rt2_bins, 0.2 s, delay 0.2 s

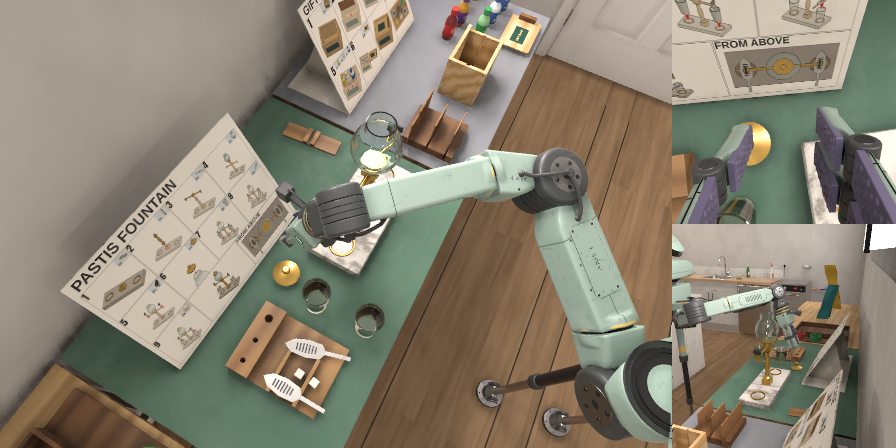R 834 -105 162, 40 -16 -90, -31 -95 4, 44. Base. Camera 668 232 961, 11 -42 -90, -94 -34 4

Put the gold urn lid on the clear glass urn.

0 124 141 109 128 124 126 162 128 128 128
